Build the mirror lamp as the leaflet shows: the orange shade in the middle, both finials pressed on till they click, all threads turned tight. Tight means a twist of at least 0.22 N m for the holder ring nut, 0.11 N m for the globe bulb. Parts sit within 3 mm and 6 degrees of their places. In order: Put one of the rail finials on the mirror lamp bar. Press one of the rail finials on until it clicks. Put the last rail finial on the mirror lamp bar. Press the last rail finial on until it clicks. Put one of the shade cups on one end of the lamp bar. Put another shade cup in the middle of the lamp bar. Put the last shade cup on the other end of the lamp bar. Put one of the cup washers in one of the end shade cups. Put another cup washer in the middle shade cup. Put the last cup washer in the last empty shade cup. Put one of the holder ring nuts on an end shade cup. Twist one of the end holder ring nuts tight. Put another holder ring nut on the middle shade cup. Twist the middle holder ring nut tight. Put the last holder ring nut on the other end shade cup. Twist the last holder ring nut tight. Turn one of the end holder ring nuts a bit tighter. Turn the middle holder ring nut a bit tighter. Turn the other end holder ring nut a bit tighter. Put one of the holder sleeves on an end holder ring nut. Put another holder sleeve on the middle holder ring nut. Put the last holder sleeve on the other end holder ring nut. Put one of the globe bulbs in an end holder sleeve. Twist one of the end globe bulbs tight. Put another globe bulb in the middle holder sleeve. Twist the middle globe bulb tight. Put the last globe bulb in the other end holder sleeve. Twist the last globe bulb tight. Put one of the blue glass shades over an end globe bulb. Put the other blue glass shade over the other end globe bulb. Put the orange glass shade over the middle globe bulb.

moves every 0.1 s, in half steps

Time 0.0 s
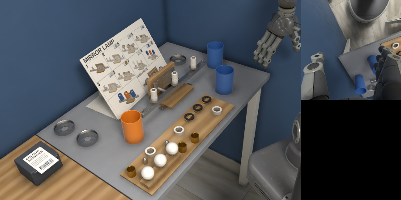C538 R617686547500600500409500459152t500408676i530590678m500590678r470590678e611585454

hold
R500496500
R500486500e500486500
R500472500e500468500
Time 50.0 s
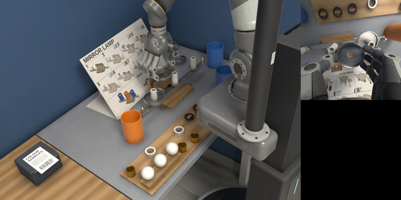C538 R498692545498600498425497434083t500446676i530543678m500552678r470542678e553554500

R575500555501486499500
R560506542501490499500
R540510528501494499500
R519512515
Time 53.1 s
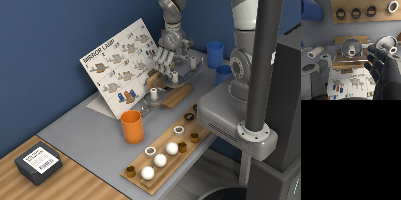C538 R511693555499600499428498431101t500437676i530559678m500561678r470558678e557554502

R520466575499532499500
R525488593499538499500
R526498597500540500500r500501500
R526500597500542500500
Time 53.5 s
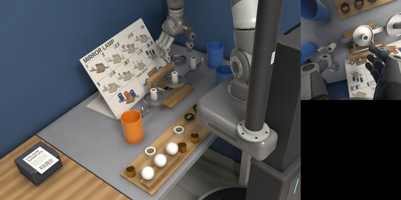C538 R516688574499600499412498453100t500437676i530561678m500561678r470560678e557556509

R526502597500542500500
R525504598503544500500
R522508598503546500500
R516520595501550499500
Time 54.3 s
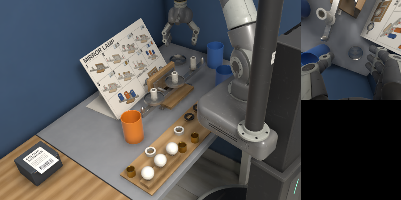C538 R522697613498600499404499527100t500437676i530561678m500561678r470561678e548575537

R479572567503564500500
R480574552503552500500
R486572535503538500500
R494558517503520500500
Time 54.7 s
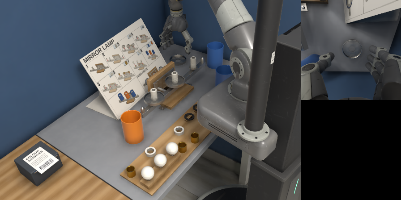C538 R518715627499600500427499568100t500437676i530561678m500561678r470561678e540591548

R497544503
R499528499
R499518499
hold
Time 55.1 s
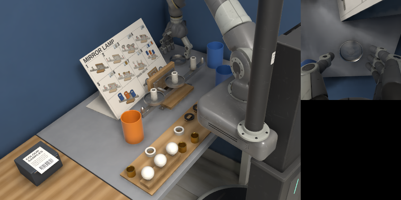C538 R518722628499600501428499570100t500437676i530561678m500561678r470561678e539595551

hold
hold
hold
R499512501
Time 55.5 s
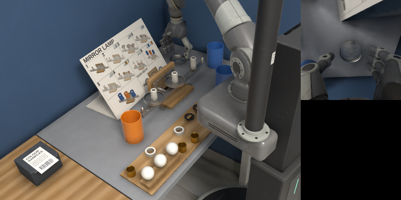C538 R518723628499600501428499570100t500437676i530561678m500561678r470561678e539594551

R499526501
R499532501
R500530500
R501522499
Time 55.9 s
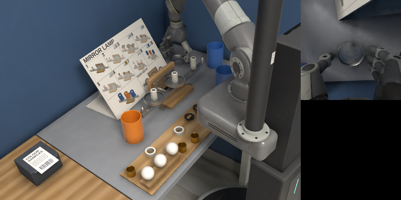C538 R517728628499600501428499570100t500437676i530561678m500561678r470561678e539598553

R501514499
R500506500
hold
hold
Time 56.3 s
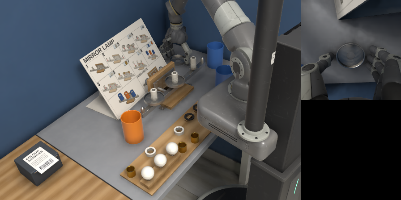C538 R517730628499600501428499570100t500437676i530561678m500561678r470561678e538599553

Rt500509500i500492500m500492500r500491500
Rt500512500i500488500m500489500r500488500
Rt500512500i500488500m500488500r500488500
Ri500495500m500495500r500495500
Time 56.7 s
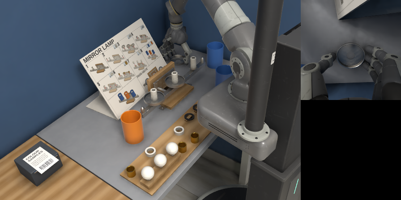C538 R517730628499600501428499570085t500444676i530550678m500553678r470549678e538599553

Rt500495500i500501500m500500499r500500501
Rt500501500i500499500m500497500r500498500
Rt500508500i500495500m500493500r500495500
Rt500514499i500492499m500491499r500493499
R500494500
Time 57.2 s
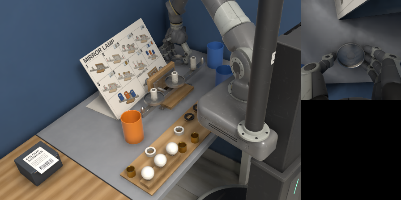C538 R517730628499600501428499570083t500446676i530544678m500552678r470545678e538599553

R500478500t500516498i500491499m500486499r500491499
R501458499t500516499m500484499r500491499
R503442497m500483499e501466477
R505432485t500515499i500495500m500484499
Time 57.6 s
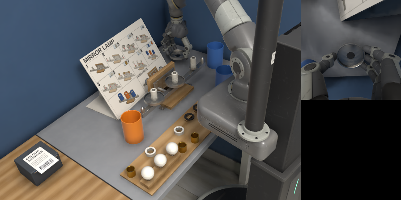C538 R518720628499600501428498570082t500446676i530542677m500552678r470543678e539594550

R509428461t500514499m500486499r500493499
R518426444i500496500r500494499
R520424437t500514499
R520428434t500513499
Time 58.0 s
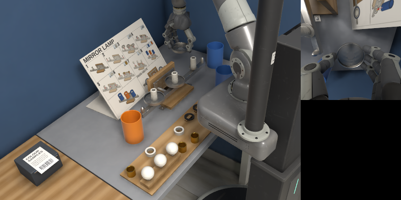C538 R521704615499600502428498570083t500446676i530542678m500552678r470543678e542579538

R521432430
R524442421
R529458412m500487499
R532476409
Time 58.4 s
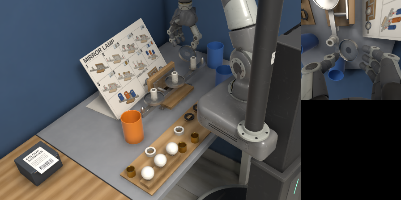C538 R527693597498600502428497570064t500454675i530539678m500542677r470539677e548564522

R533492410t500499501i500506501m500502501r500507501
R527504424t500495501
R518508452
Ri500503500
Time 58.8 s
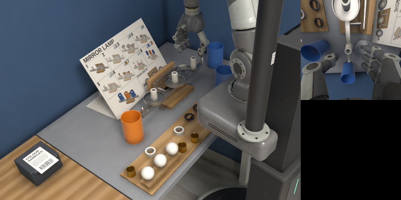C538 R532693583499600502428498570070t500452676i530545679m500546678r470546678e553558511

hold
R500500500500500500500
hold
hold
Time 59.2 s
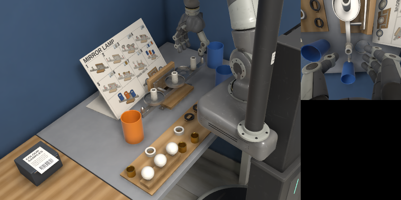C538 R532693583499600502428498570071t500451676i530547679m500546678r470546678e553558511

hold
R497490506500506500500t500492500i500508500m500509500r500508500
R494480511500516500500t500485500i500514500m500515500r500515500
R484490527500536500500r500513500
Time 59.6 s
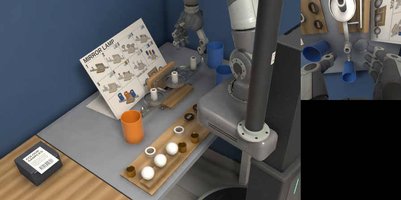C538 R531690585499600502435497576090t500443676i530556679m500556679r470556678e553558511

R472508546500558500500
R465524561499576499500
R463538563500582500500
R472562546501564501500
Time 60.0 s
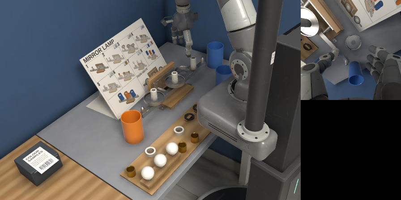C538 R525695596500600501480499598100t500437676i530560679m500560678r470561678e543565520

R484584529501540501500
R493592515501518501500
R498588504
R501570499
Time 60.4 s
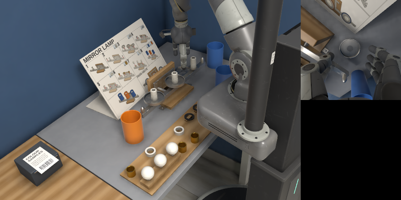C538 R522717601500600501499499600100t500437676i530560679m500561678r470561678e536575531

R501548499
R501530499
R501516499500500500500
R501508499
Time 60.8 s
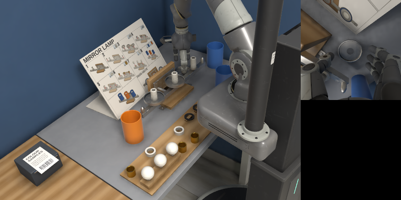C538 R523723601500600501499499600100t500437676i530560679m500561678r470561678e535579535

R500502500
hold
hold
R499512499
R497524497
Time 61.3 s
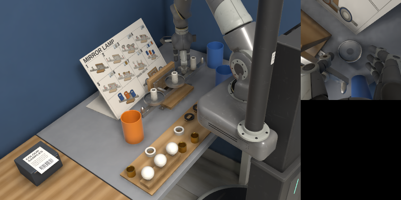C538 R522724600500600501499499600100t500437676i530560679m500561678r470561678e534580536

R499530499
R500528497
R500522497501500501500
R500512500
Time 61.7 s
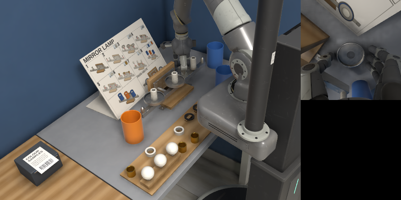C538 R522730600500600502499498600100t500437676i530560679m500561678r470561678e533583538

R500506500
hold
hold
Rt500506500i500497500m500497500r500496500
Rt500514500i500489500m500489500r500488500
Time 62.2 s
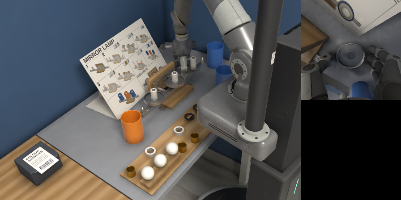C538 R522730600500600501499499600098t500438676i530559679m500559678r470559678e533583539

Rm500489500
Rt500510500i500490500m500490500r500490500
R501502501t500495500i500495500m500501500
Rt500497500i500500499m500499500r500499500
Rt500505500i500498500m500496500r500498500
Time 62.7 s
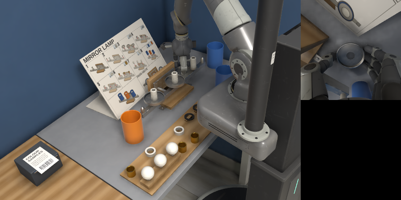C538 R522730600500600501499499600087t500443676i530548678m500553678r470547678e534583539

Rt500515499i500493499m500489499r500492499
R500498500t500517499i500491499m500489499
R501486501t500516499i500491499m500487499r500492499
R500470500t500516498m500484498r500492499
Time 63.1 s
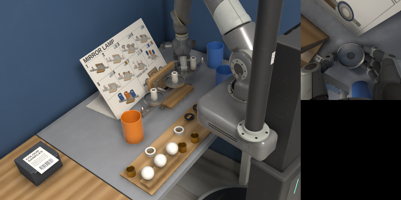C538 R522729600500600502499498600083t500446676i530543678m500552678r470544678e534583538

R500450500
R500434500m500485499
R500420500t500515499i500496500m500486499
R500408500t500514499r500494500
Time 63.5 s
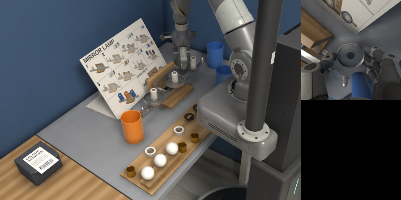C538 R522715600499600502499498600082t500446676i530542678m500552678r470543678e536575531

R500402497m500487499
R502406493499498499500t500513499
R515418475499490499500r500494499
R528434454499480499500
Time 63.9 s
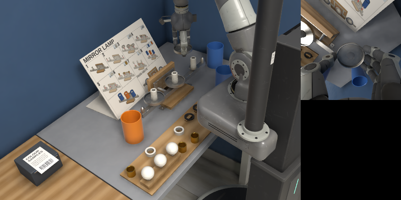C538 R523695597500600502496498600082t500446676i530542678m500552678r470543678e542565520

R540456437500474500500
R540480432500474500500i500497499
R534498443499478499500
R522508459499484499500
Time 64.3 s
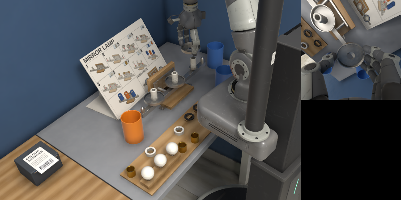C538 R531689585499600503479497598082t500446676i530542678m500552678r470543678e551557508

R512522480497492500500
R503530494
R500526500499500499500
R500516500
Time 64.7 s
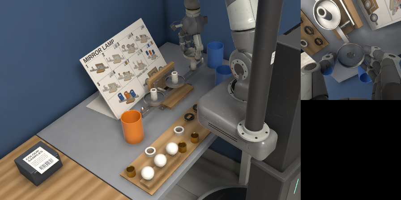C538 R533694581499600502474498596082t500446676i530543677m500552678r470543678e551558510

hold
hold
hold
R500508500
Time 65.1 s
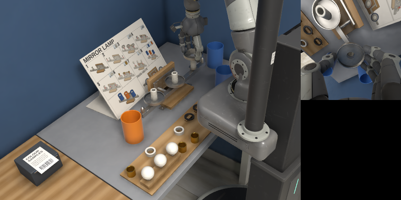C538 R533695581500600502474498596082t500446676i530543677m500552678r470543678e550558510

R501518501
R501524501
R500528500
R499536499
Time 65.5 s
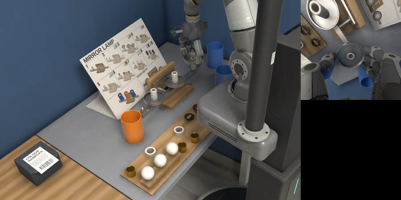C538 R533701581500600502474498596083t500446676i530542677m500552678r470543678e549560513

R500542500
R500538500
R500530500
R500522500
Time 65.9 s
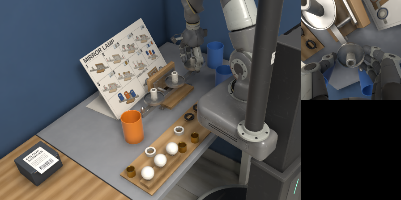C538 R533709581500600501474499596083t500446676i530542677m500552678r470543678e546563519

R500514500
hold
hold
hold
Rt500510499i500497500m500490499r500496499
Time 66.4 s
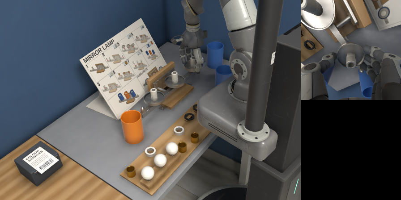C538 R533710581500600502474498596083t500446676i530542677m500552678r470543678e546564520

R500498500t500503500i500499500m500497500r500499500
R500496500t500499500i500501500m500501500r500501500
R501492501t500498500i500502500m500502500r500502500
R500474500t500497500i500504500m500503500r500503500
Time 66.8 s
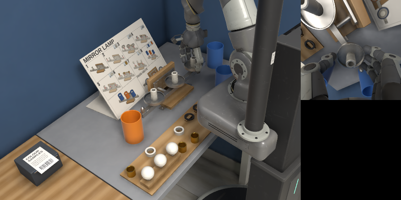C538 R533709581500600502474498596087t500444676i530544678m500554678r470545678e546563519

R496458498497494500500t500496500i500505500m500504500r500504500
R483454494499476499500t500491500i500516500m500510500r500516500
R468460487500458500500t500494500m500506500
R457462481500446500500i500511500
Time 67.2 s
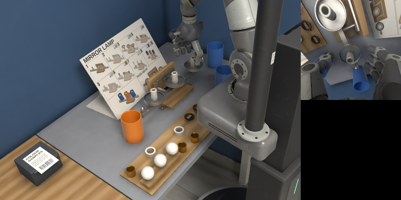C538 R529700580499600501457499590100t500438676i530557678m500561678r470557678e549560513

R455462479499440499500
R462468484499450499500r500501500
R472478491499464501500
R483488494499478501500
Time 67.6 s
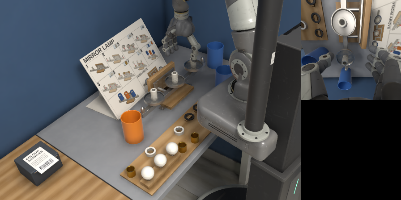C538 R521693576499600501425499566101t500437676i530561678m500561678r470561678e550557509

R492494497499488499500
R496496498
hold
R500500500
hold
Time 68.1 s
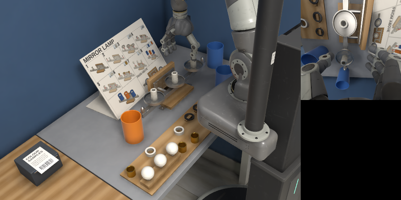C538 R520692576500600500423500564101t500437676i530561678m500561678r470561678e550557508

B499500500
B492500500
B479500500
B465500500
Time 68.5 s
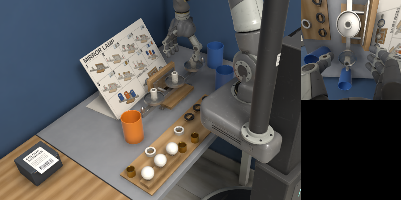C538 R522693573500600500423500564101t500437676i530561678m500561678r470561678e553557505

B454500500
B446500500
B443500499
B444500499
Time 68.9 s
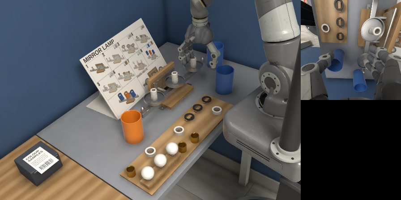C538 R540692553500600500423500564101t500437676i530561678m500561678r470561678e568557488

B449500500
B457500500
B469500500
B484500500
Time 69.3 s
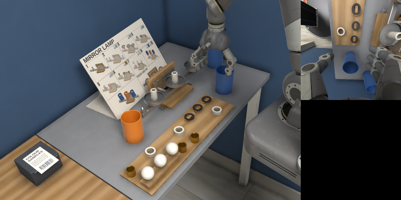C538 R551692541500600500423500564101t500437676i530561678m500561678r470561678e581557474

hold
hold
hold
hold
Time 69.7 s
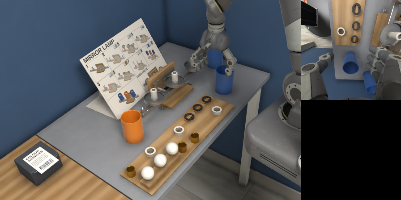C538 R552692540500600500423500564101t500437676i530561678m500561678r470561678e582557473

hold
hold
R494514500t500505500i500495500m500496500r500495500
R489532497t500513500i500487500m500489500r500488500
